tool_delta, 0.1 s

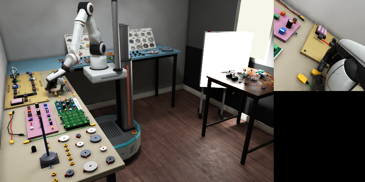R -616 646 1507, -10 99 -3, -93 -10 -35, 0, tips 24 49 155, 27 80 157, 9 61 94, -14 58 83, -30 58 75. Base. Camera 1516, -1 39 92, 100 2 0

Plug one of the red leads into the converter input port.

R500500500500500500499t501507497i501493497m500501497r499501498l500501497 B500500500
